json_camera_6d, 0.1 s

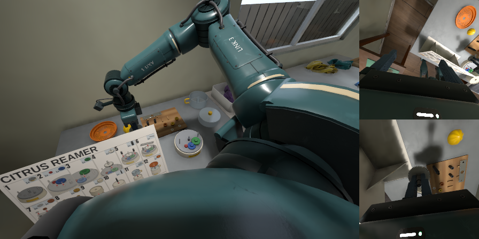R -189 34 508, -1 67 74, -40 -68 61, 11. L -552 41 142, 0 67 74, 74 -50 45, 110. Base. Head -42 48. Camera 1385, 0 -67 -74
{"right": {"position": [-0.189, 0.034, 0.508], "rotation": [-0.918, 0.284, -0.276, -0.395, -0.684, 0.613], "gripper": 0.011}, "left": {"position": [-0.552, 0.041, 0.142], "rotation": [-0.671, -0.551, 0.497, 0.742, -0.500, 0.447], "gripper": 0.110}, "base": [0.000, 0.000, 0.000], "head": [-0.734, 0.838]}

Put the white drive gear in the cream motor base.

{"right": {"position": [-0.140, 0.018, 0.496], "rotation": [-0.915, 0.295, -0.274, -0.402, -0.679, 0.614], "gripper": 0.000}, "left": {"position": [-0.551, 0.041, 0.142], "rotation": [-0.671, -0.551, 0.497, 0.742, -0.499, 0.448], "gripper": 0.110}, "base": [0.000, 0.000, 0.000], "head": [-0.733, 0.838]}
